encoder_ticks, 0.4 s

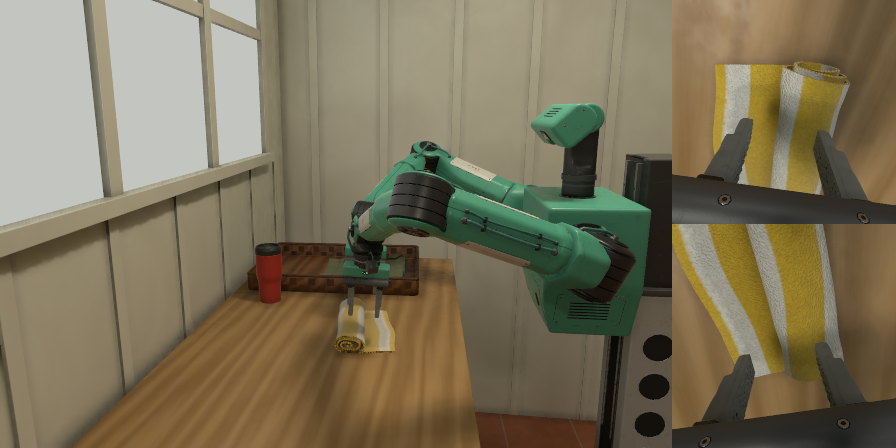R joints 115 26 -117 103 -75 69 -23, 572 -89 95, 7 0 -100, 100 5 7, 54. L joints 115 25 -117 106 105 -69 -13, 551 76 92, 6 0 -100, 100 5 6, 54. Torso joints 515. Base. Camera 400 1331 585, 17 -96 -21, -99 -17 -1
3356,2344,713,3222,1198,2832,1783,54,3356,2333,721,3255,3238,1265,1897,54,515,0,0,2048

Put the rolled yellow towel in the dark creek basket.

3311,2315,735,3097,1294,2911,1677,54,3310,2318,745,3140,3333,1195,1787,54,515,0,0,2048
